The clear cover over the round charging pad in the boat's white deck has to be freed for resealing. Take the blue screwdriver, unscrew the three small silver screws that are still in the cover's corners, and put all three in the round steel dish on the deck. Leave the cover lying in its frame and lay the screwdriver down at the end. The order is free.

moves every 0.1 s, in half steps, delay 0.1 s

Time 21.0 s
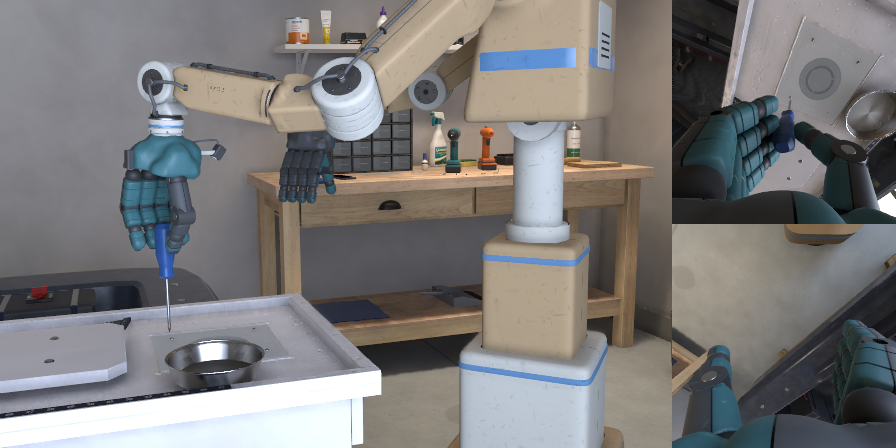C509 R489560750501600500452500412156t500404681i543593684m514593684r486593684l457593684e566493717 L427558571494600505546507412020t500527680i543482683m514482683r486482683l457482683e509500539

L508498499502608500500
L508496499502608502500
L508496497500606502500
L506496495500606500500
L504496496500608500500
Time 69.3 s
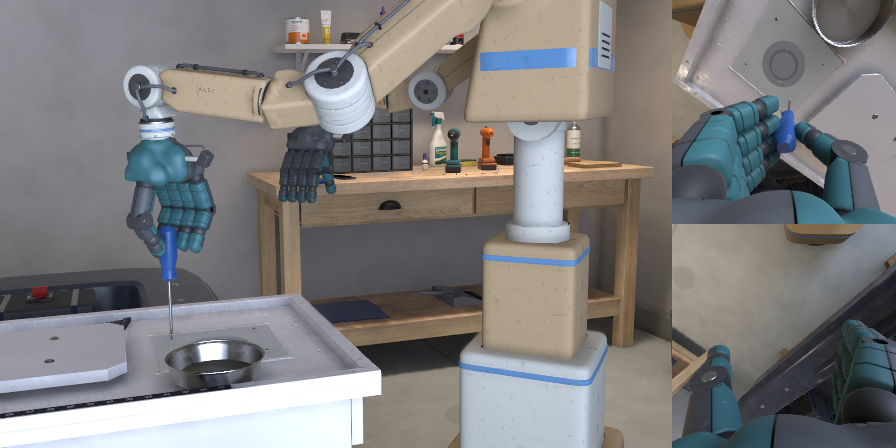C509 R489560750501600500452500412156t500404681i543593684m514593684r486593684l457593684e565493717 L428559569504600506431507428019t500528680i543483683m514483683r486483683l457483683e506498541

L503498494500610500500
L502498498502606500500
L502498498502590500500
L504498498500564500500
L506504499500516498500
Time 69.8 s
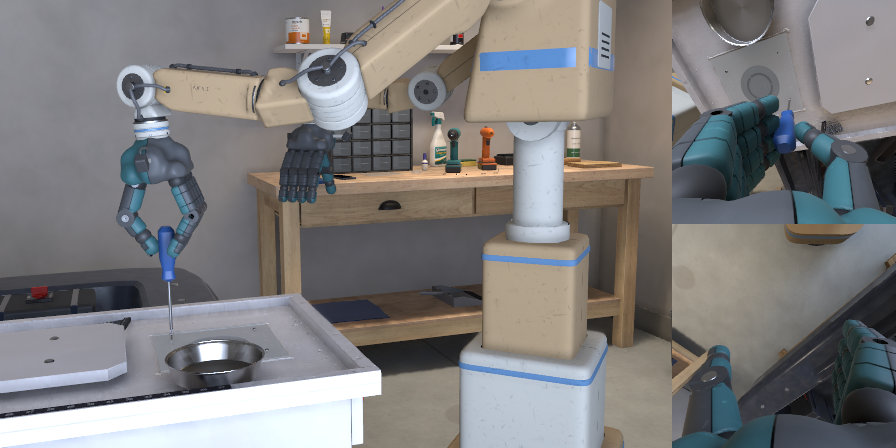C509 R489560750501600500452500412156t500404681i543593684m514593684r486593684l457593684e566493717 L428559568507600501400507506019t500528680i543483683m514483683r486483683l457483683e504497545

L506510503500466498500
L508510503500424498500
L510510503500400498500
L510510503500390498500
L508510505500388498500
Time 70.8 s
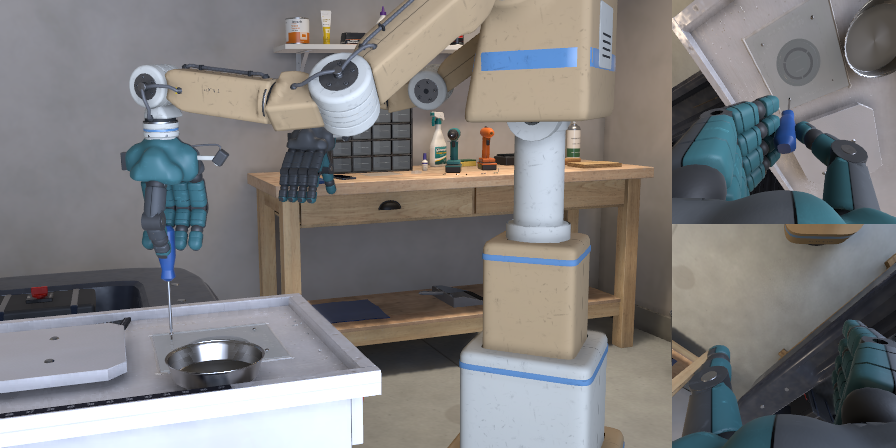C509 R489560750501600500452500412156t500404681i543593684m514593684r486593684l457593684e565493717 L428559571497600507508507401020t500528680i543483683m514483683r486483683l457483683e508499540

L500510504502384498500
L500510504502384500500
L500510502502386500500
L500510500502386500500
L498510498500384500500
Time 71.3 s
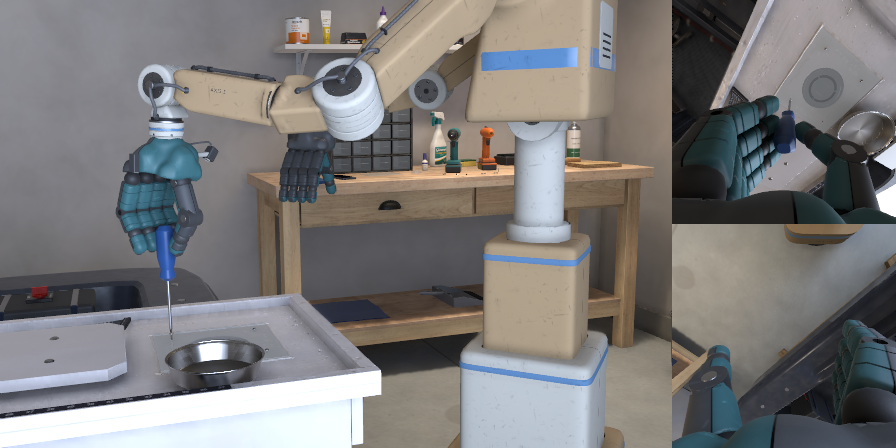C509 R489560750501600500452500412156t500404681i543593684m514593684r486593684l457593684e565493717 L426559571492600501590508457020t500528680i543483683m514483683r486483683l457483683e509501541

L500510498500384500500
L502510496502386500500
L501510494500386500500
L501510492500386500500
L503510492500386502500
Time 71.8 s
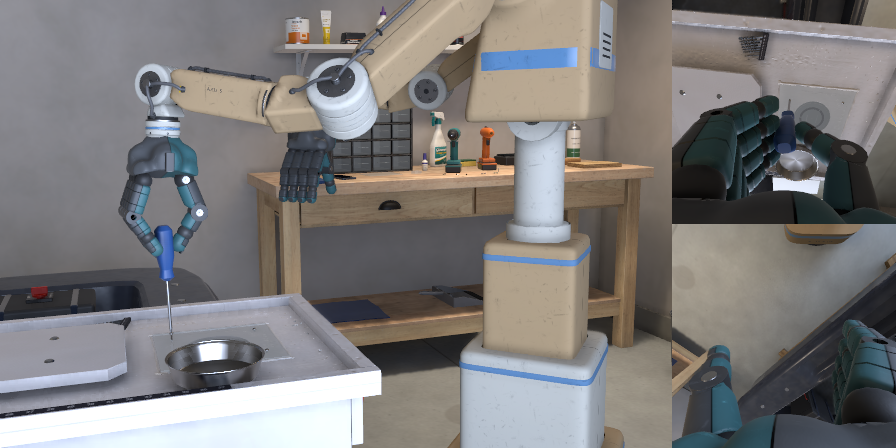C509 R489560750501600500452500412156t500404681i543593684m514593684r486593684l457593684e565493717 L425559570495600495588507548020t500528680i543483683m514483683r486483683l457483683e507500545

L507510491498384502500
L509510493498386500500
L509510493498386500500
L509510491498384500500
L509510491498384500500
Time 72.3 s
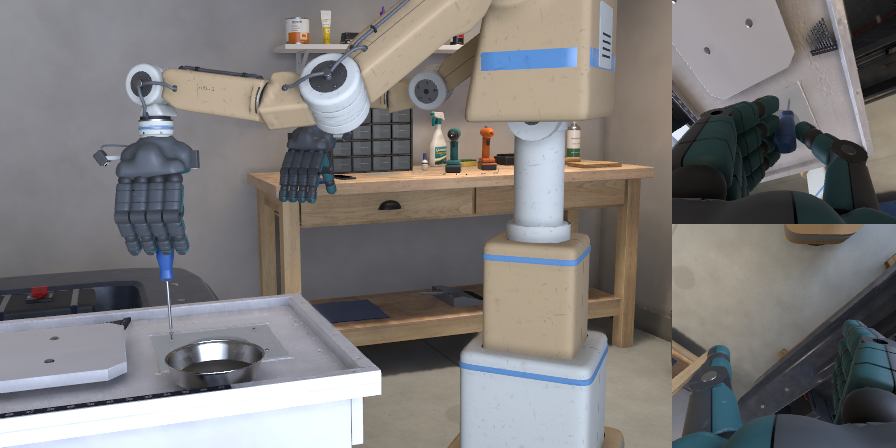C509 R489560750501600500452500412156t500404681i543593684m514593684r486593684l457593684e565493717 L425559569502600493492508599020t500529680i543483683m514483683r486483683l457483683e503498549

L511510493498386500500
L514510495498388500500
L514510495498404500500t500480493m500512495r500511495
L512510495500426498500
L510510497500456498500
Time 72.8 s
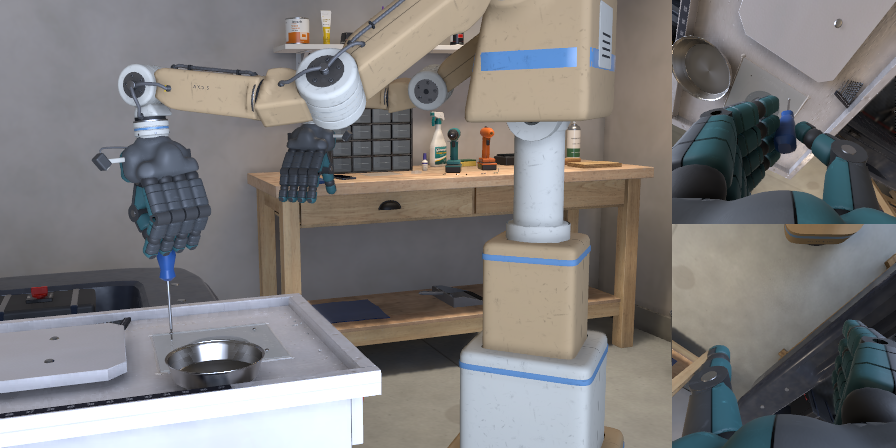C509 R489560750501600500452500412156t500404681i543593684m514593684r486593684l457593684e565493717 L427559568507600497418507557020t500528680i543483683m514483683r486483683l457483683e503496547

hold
hold
L506502499498518498500
L504498500498544500500
L502496500500572500500
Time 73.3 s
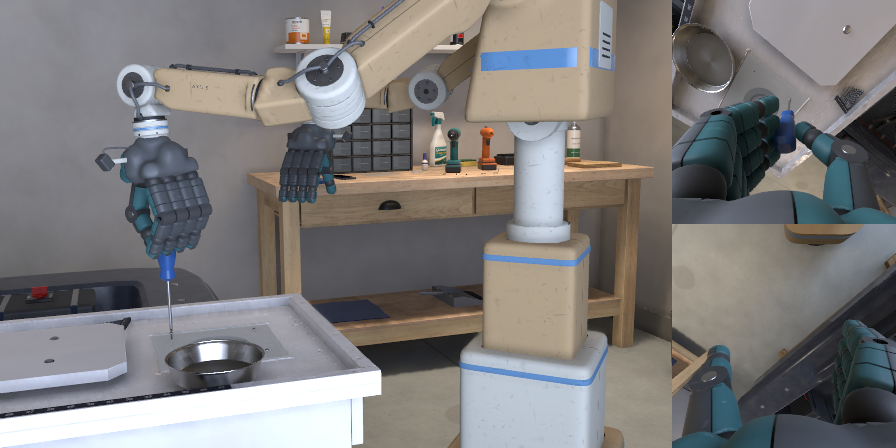C509 R489560750501600500452500412156t500404681i543593684m514593684r486593684l457593684e565493717 L426559568506600496425507566020t500529680i543483683m514483683r486483683l457483683e503497547

L502496500500594500500
L500498504500604500500
L500498504500608500500
L500498504500608500500
L500498504500608500500
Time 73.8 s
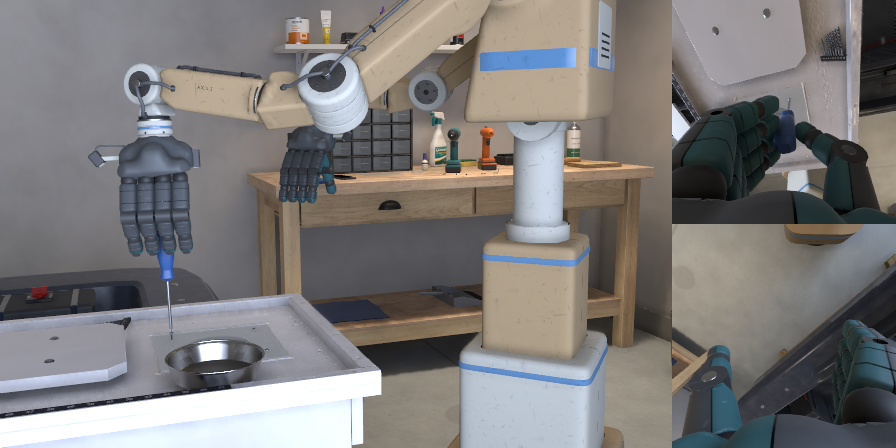C509 R489560750501600500452500412156t500404681i543593684m514593684r486593684l457593684e566493717 L425559569500600492514508599020t500528680i543483683m514483683r486483683l457483683e504499548

L503498506500608502500
L503498506502608502500
L504498504502608500500
L505498506500608500500
L507498505500608502500
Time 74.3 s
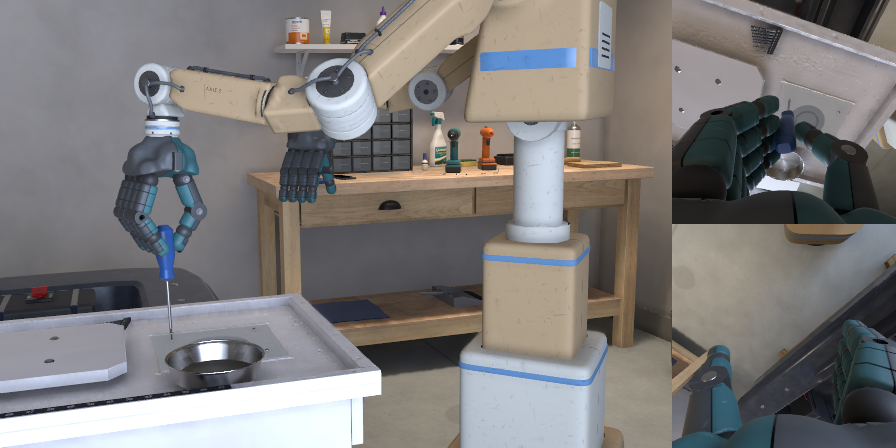C509 R489560750501600500452500412156t500404681i543593684m514593684r486593684l457593684e565493717 L425559570494600496592507538019t500528680i543483683m514483683r486483683l457483683e508501544

L508498503502610502500
L508498501502610500500
L508498501500608500500
L508498501502608502500
L510498501502610502500
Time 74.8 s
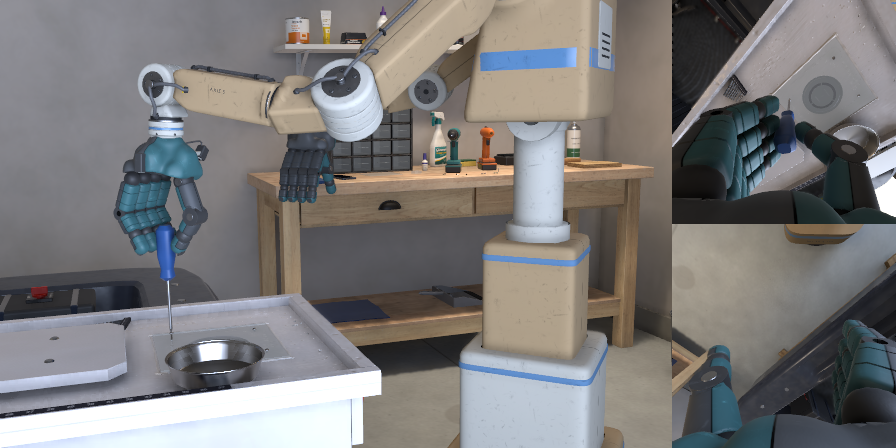C509 R489560750501600500452500412156t500404681i543593684m514593684r486593684l457593684e565493717 L427559571493600503579507439019t500528680i543483683m514483683r486483683l457483683e509501540

L510498499502610502500
L508498497502610500500
L508498497502610500500
L506498497502608500500
L506498495502608500500
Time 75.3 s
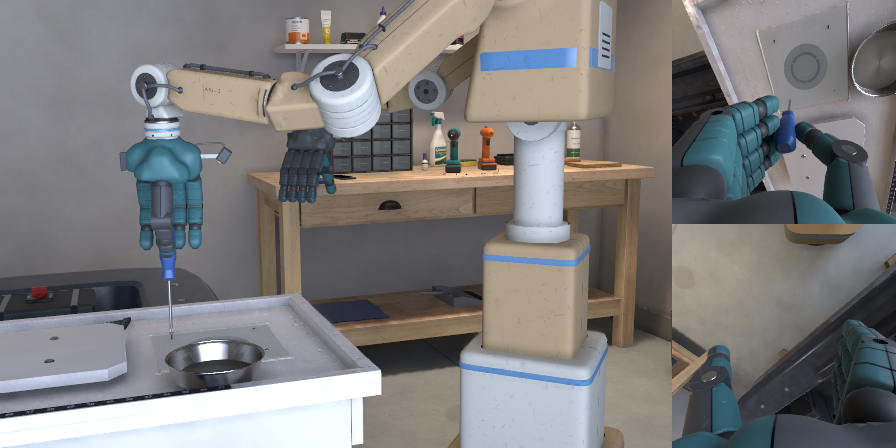C509 R489560750501600500452500412156t500404681i543593684m514593684r486593684l457593684e565493717 L428559570500600508487508401019t500528680i543483683m514483683r486483683l457483683e508499540

L506498495502610502500
L506496495502610502500
L504496496500610500500
L502498496500610500500
L502498498502606500500
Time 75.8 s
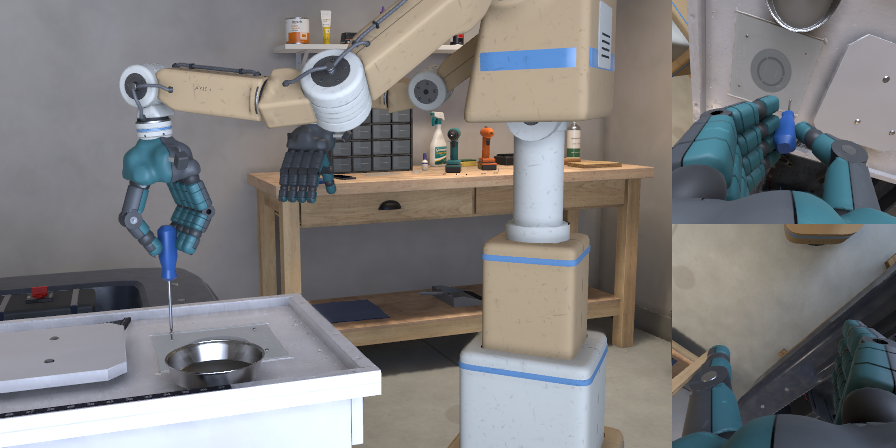C509 R489560750501600500452500412156t500404681i543593684m514593684r486593684l457593684e566493717 L428559569506600504408507462019t500528680i543483683m514483683r486483683l457483683e504497543

L504498498502590500500
L502498498500564500500
L504504500500514500500
L506508501500466500500
L508510501500426500500
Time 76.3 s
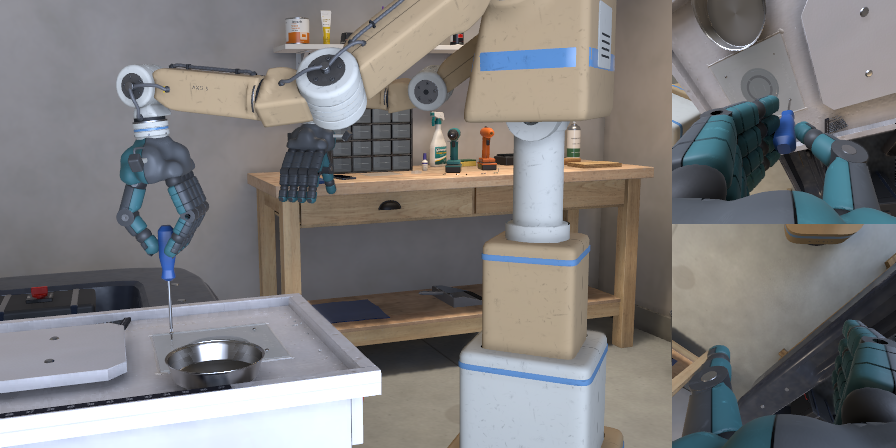C509 R489560750501600500452500412156t500404681i543593684m514593684r486593684l457593684e566493717 L428559568507600502400507496019t500528680i543483683m514483683r486483683l457483683e504496545

L510510503500400498500
L508508503500388498500
L506508503500386498500
L506508503500388498500
L507508505500386498500
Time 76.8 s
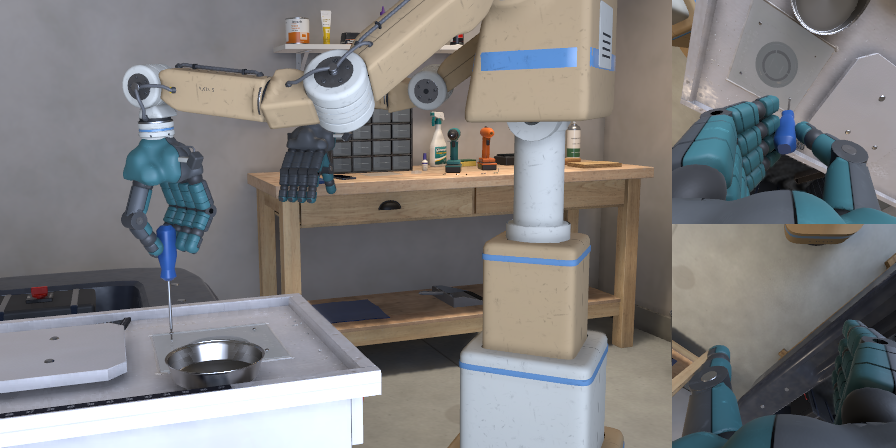C509 R489560750501600500452500412156t500404681i543593684m514593684r486593684l457593684e565493717 L428559570502600507448507415020t500528680i543483683m514483683r486483683l457483683e507498541

L505508506500384498500
L502510504502386498500
L502510504502386498500
L502510504500386498500
L500510502500386498500
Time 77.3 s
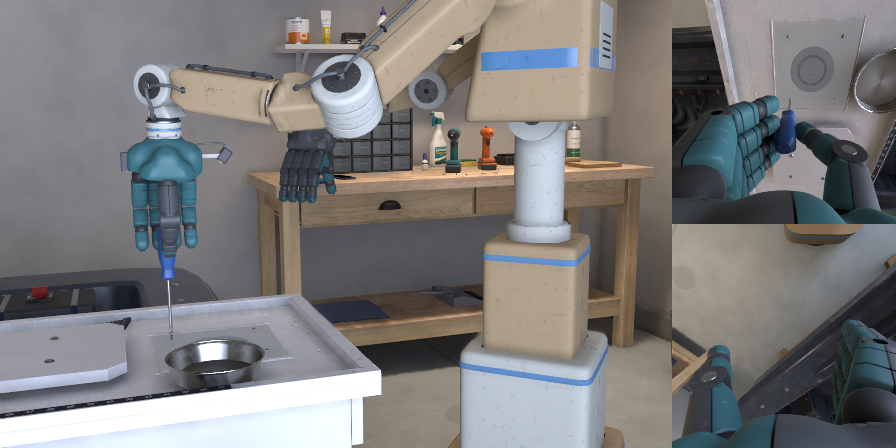C509 R489560750501600500452500412156t500404681i543593684m514593684r486593684l457593684e565493717 L427559571494600505548507412020t500528680i543483683m514483683r486483683l457483683e509500540

L500510502502384500500
L500510500502384500500
L500510496500386500500
L500510496500386500500
L502510496502386500500
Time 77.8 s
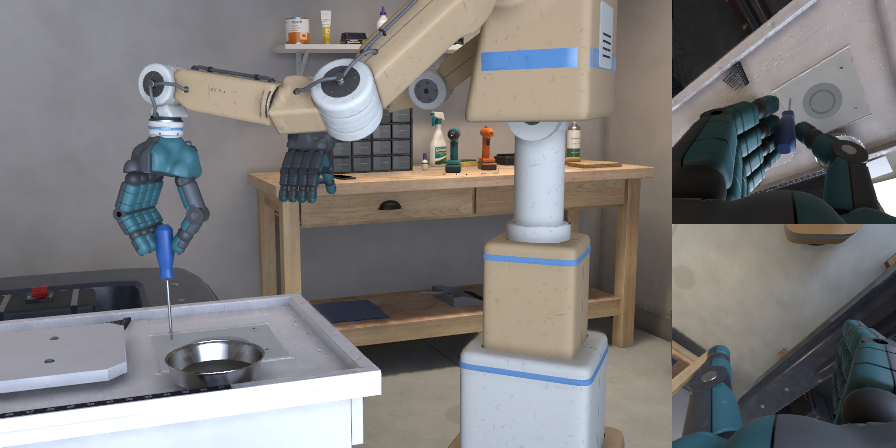C509 R489560750501600500452500412156t500404681i543593684m514593684r486593684l457593684e565493717 L425559571492600498600508497020t500528680i543483683m514483683r486483683l457483683e508501543

L501510494500384500500
L503510494500386500500
L505510493500386500500
L505508492500384500500
L507508493498384500500
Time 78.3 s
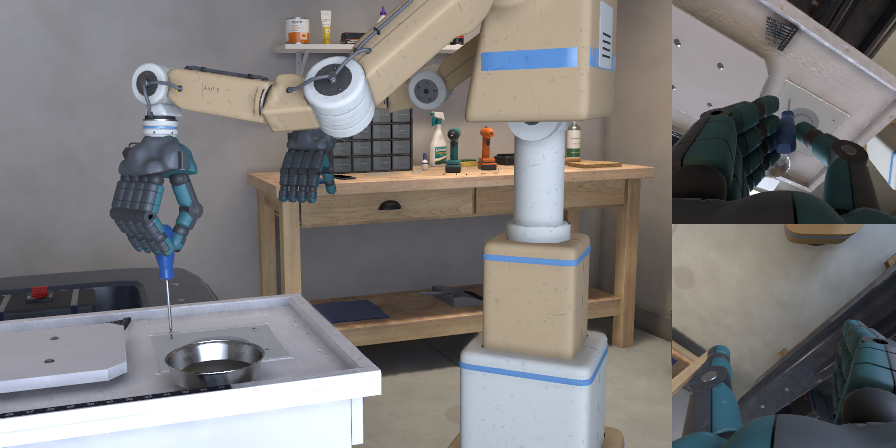C509 R489560750501600500452500412156t500404681i543593684m514593684r486593684l457593684e565493717 L425559569498600493552507585020t500528680i543483683m514483683r486483683l457483683e505499547

L509508493498386500500
L509508493498386502500
L509508493498384502500
L512508495500386500500
L512508495500388500500
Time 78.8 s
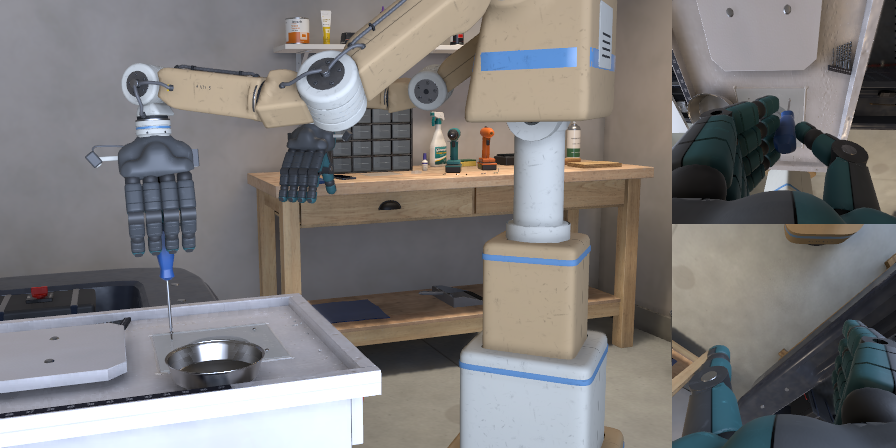C509 R489560750501600500452500412156t500404681i543593684m514593684r486593684l457593684e565493717 L426559568505600494453507588020t500528680i543483683m514483683r486483683l457483683e503497548

L512508495498404500500
L510508497498426500500
L508508497500456500500
hold
hold
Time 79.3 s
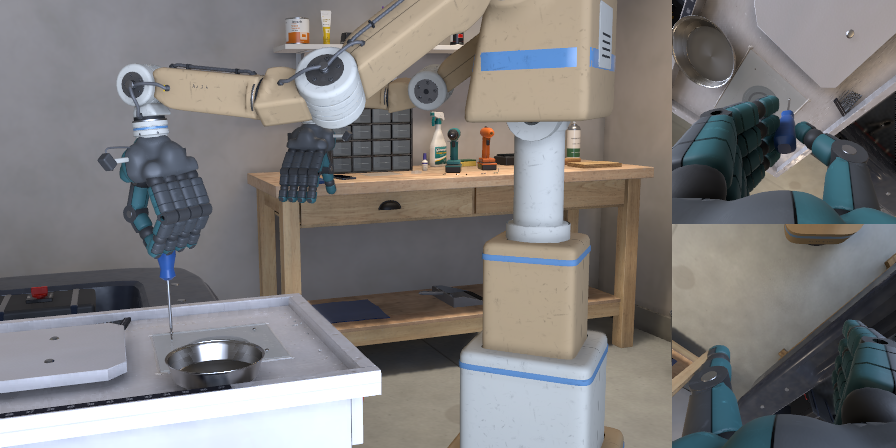C509 R489560750501600500452500412156t500404681i543593684m514593684r486593684l457593684e565493717 L427559568507600498415507552020t500528680i543483683m514483683r486483683l457483683e503496547

hold
L506502499498518500500
L504498500498544500500
L502496502500572500500
L500496502500594500500
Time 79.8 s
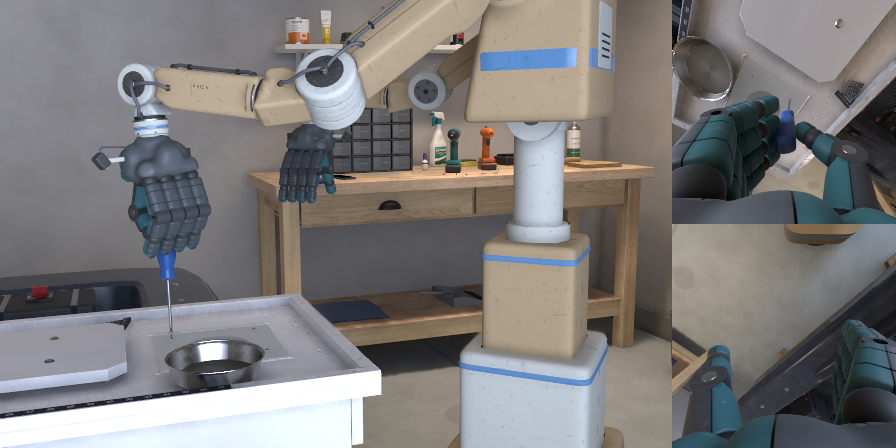C509 R489560750501600500452500412156t500404681i543593684m514593684r486593684l457593684e565493717 L426559568506600495437507577020t500528680i543483683m514483683r486483683l457483683e503497548

L500496502500606500500
L500498504500608500500
L500498504502608502500
L500498504502608502500
L502496504500608502500
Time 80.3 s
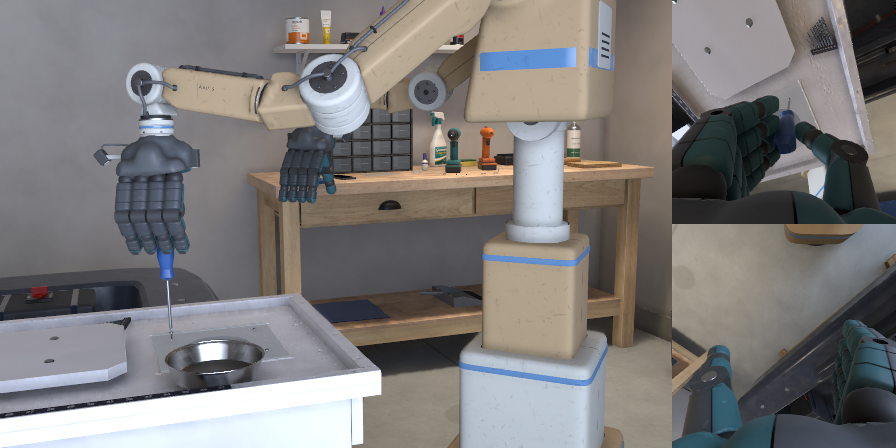C509 R489560750501600500452500412156t500404681i543593684m514593684r486593684l457593684e566493717 L425559569499600493534507594019t500528680i543483683m514483683r486483683l457483683e505499547

L503498506500608500500
L505498508500608500500
L505498506502608502500
L506498503502608502500
L508498503502608500500
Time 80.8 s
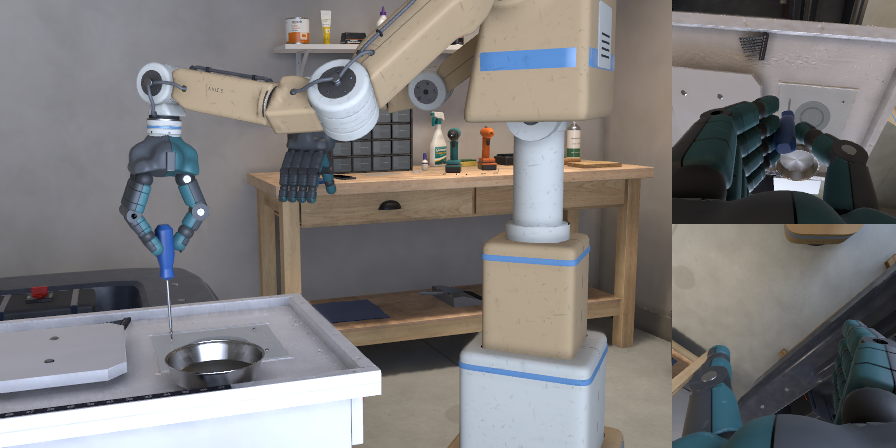C509 R489560750501600500452500412156t500404681i543593684m514593684r486593684l457593684e565493717 L425559570492600497598508518019t500528680i543483683m514483683r486483683l457483683e508501543

L508498503502608500500
L508498503502608500500
L508498501500610500500
L508498499502610502500
L510496499502608502500
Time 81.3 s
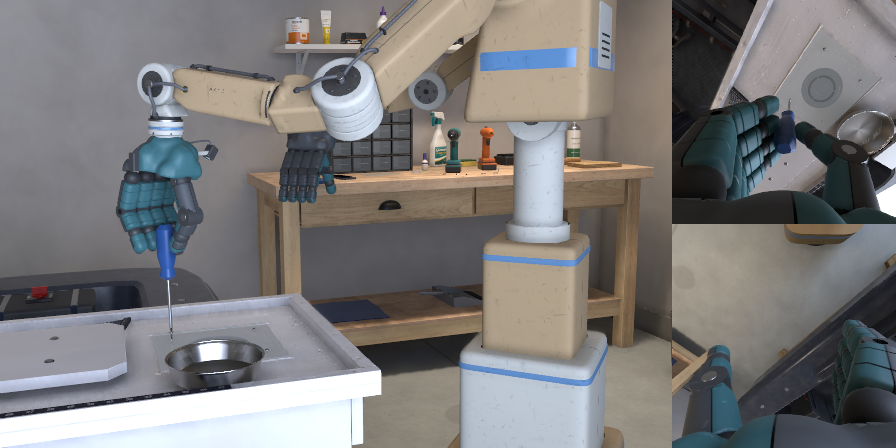C509 R489560750501600500452500412156t500404681i543593684m514593684r486593684l457593684e565493717 L427559571494600505565508424019t500528680i543483683m514483683r486483683l457483683e509500539

L510498497502608500500
L508498497502610500500
L508498497500610500500
L506496495500608500500
L506496495502608500500
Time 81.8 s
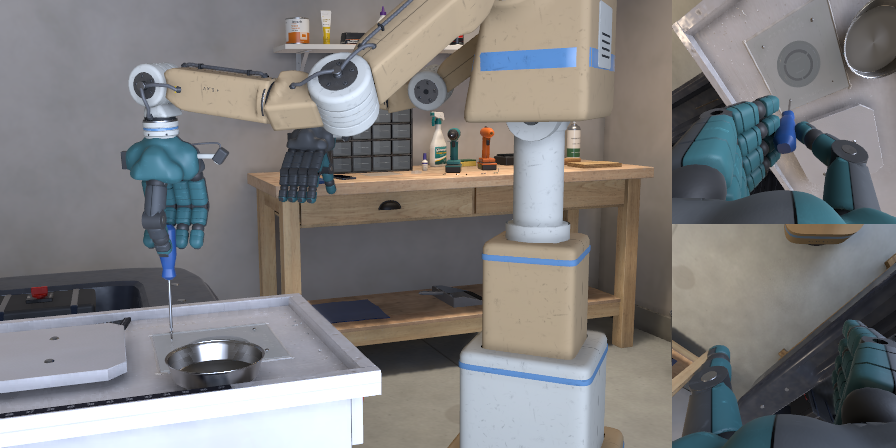C509 R489560750501600500452500412156t500404681i543593684m514593684r486593684l457593684e565493717 L428559570501600507467507406019t500528680i543483683m514483683r486483683l457483683e507498540

L503498494502610500500
L503498494502610502500
L504496496500608502500
L502496498500606500500
L500498498500590500500
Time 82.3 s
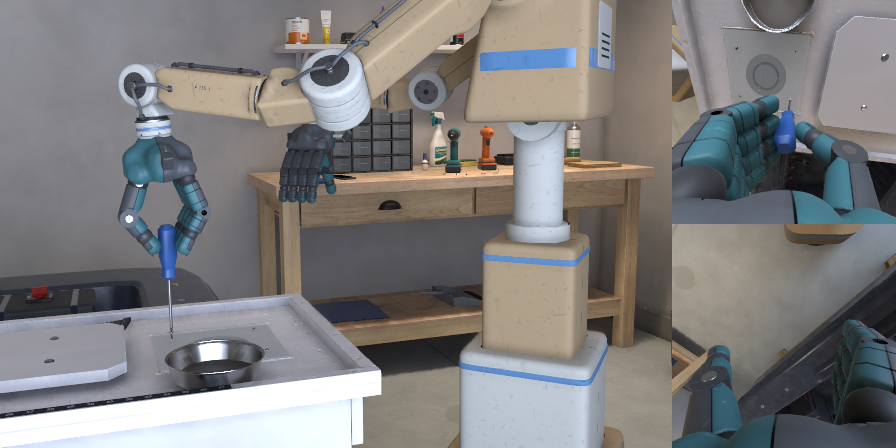C509 R489560750501600500452500412156t500404681i543593684m514593684r486593684l457593684e566493717 L428559568507600503402508481019t500528680i543483683m514483683r486483683l457483683e504496544

L502498500500564500500
L506504499500512500500
L506510501500462500500
L508510501500422500500
L508510501500398498500
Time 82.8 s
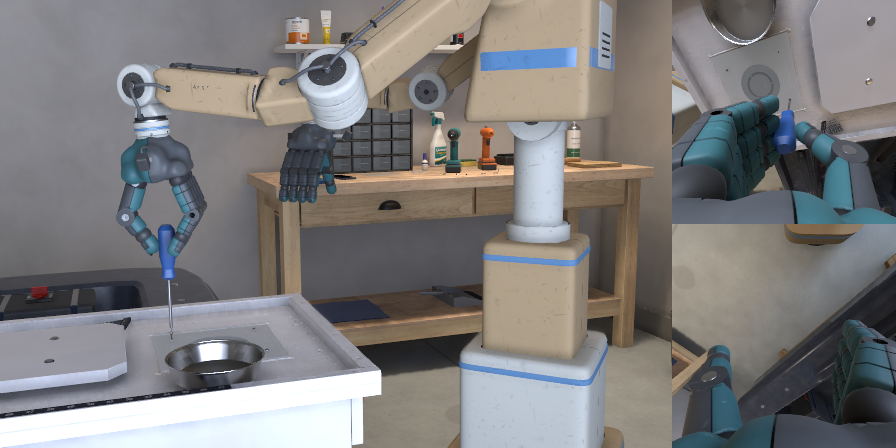C509 R490560750501600500452500412156t500404681i543593684m514593684r486593684l457593684e565493717 L428559569506600503403507478019t500528680i543483683m514483683r486483683l457483683e504496544

L508510501500386498500
L508510505500384498500
L508510505500384498500t500477491m500508497r500508497
L507510505500382498500
L504510504500382498500
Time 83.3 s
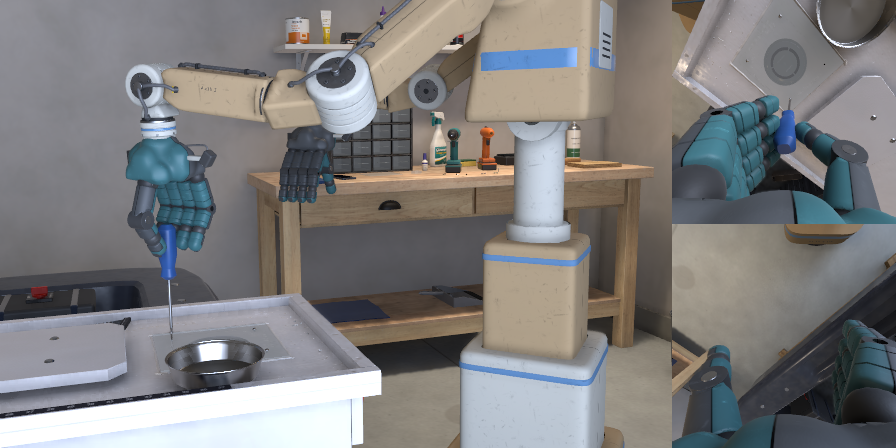C509 R489560750501600500452500412156t500404681i543593684m514593684r486593684l457593684e565493717 L428559570500600508471507405020t500528679i543482683m514482683r486482683l457482683e507499540

L502510504500382496500
L502510502500382498500
L502510502500382498500
L502510500500382498500
L500510500500382498500
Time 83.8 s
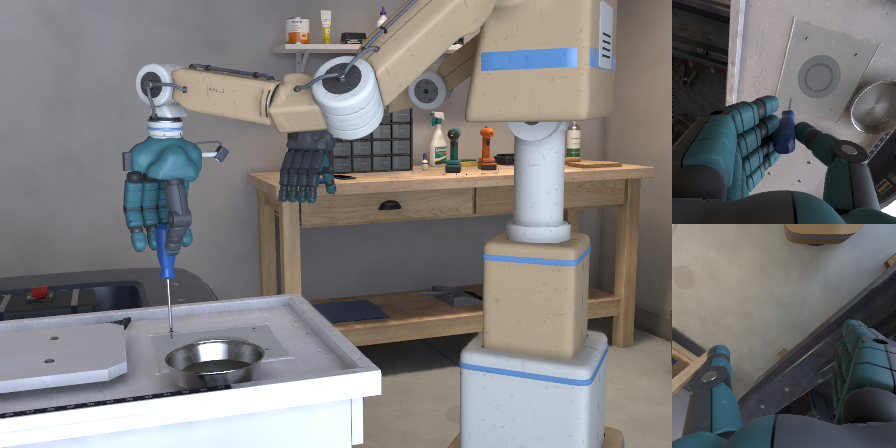C509 R489560750501600500452500412156t500404681i543593684m514593684r486593684l457593684e565493717 L426559571493600504570508429019t500527679i543482683m514482683r486482683l457482683e509500540

L500510498500382498500
L500510496500382498500
L502510496500382500500
L504510496500382500500
L506510495502382500500
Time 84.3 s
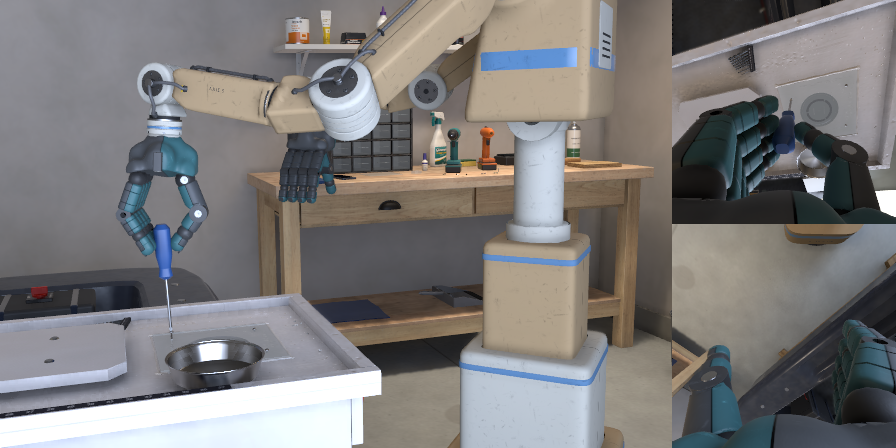C509 R489560750501600500452500412156t500404681i543593684m514593684r486593684l457593684e565493717 L425559570493600496596508528019t500527679i543482683m514482683r486482683l457482683e508501544

L505510493502382500500
L505510493500382498500
L507508493500384498500
L510508495500384500500
L510508495500384500500
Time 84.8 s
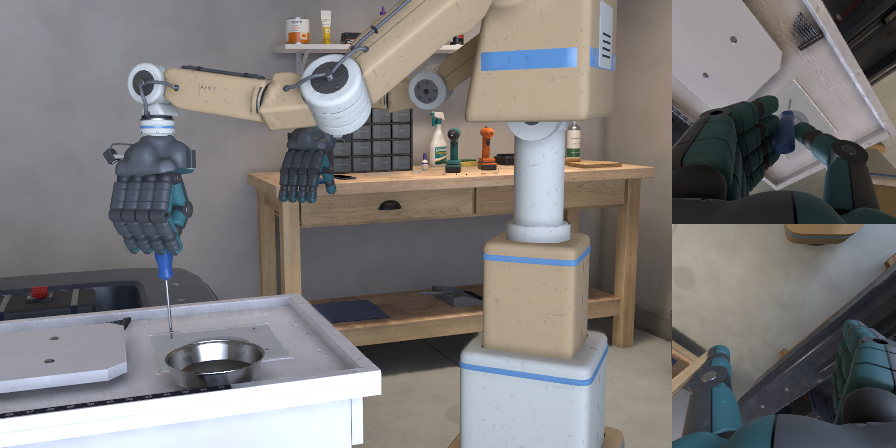C509 R489560750501600500452500412156t500404681i543593684m514593684r486593684l457593684e565493717 L425559569499600492529508595019t500527679i543482683m514482683r486482683l457482683e505499548

L510508495500384500500
L512508495500388502500
L512508497500406502500t500479493m500510497r500510497
L510508499500428500500
L506508499500458500500
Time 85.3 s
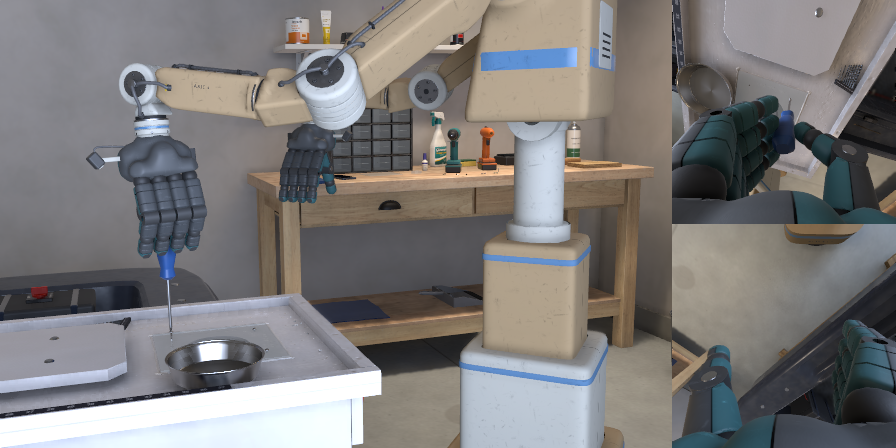C509 R489560750501600500452500412156t500404681i543593684m514593684r486593684l457593684e565493717 L426559568506600495434508574019t500527679i543482683m514482683r486482683l457482683e502496548

hold
hold
hold
L508504499500486500500
L508498499500472500500
